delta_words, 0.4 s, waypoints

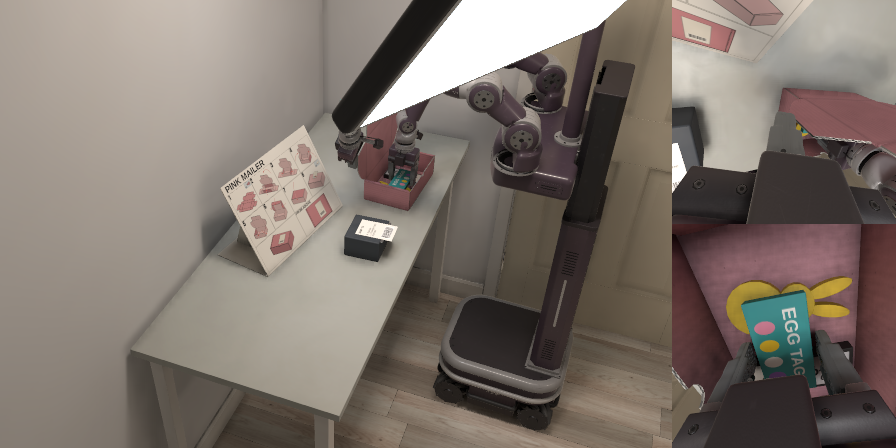R 232 1428 2122, -1 100 0, -90 -1 43, 68. L 57 1271 1971, 9 91 41, 39 -41 83, 0. Base. Camera 1461, 0 61 79, 100 0 0

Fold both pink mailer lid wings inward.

R left 1 up 10 near 1 tipaway 0 L right 0 B500500500
